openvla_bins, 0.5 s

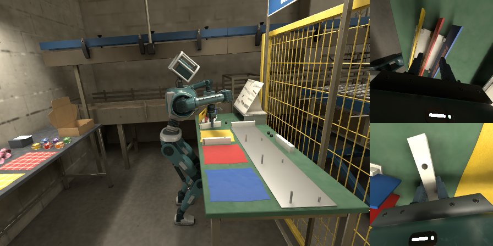R 236 18 1679, 6 95 30, 23 27 -93, 24. L 247 -201 1909, 6 95 29, 98 1 -21, 42. Base. Camera 559, -7 -95 -30

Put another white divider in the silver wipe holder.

131 105 117 128 132 129 0 128 128 128 128 128 128 97 128 128 128
